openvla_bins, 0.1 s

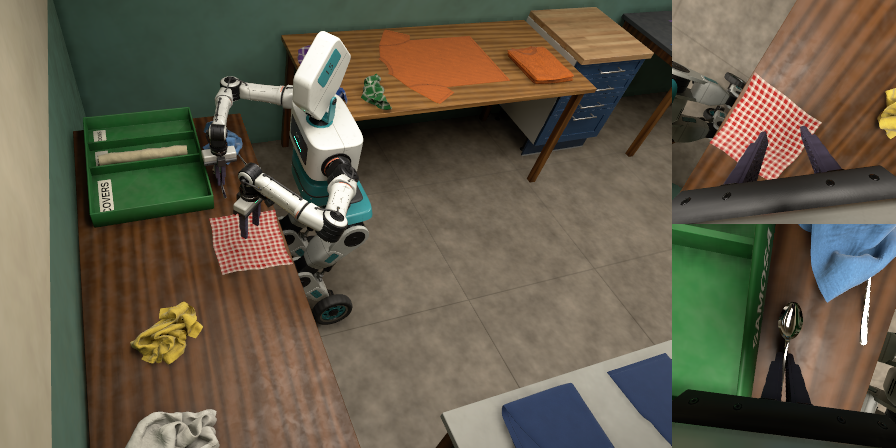R -478 -177 2200, -12 66 74, 93 -19 32, 7. L -301 15 1858, -12 66 74, -46 62 -63, 60. Base. Camera 1606, 12 -66 -74

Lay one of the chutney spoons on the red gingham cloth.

130 123 121 128 128 128 0 127 131 125 127 132 133 120 128 128 128
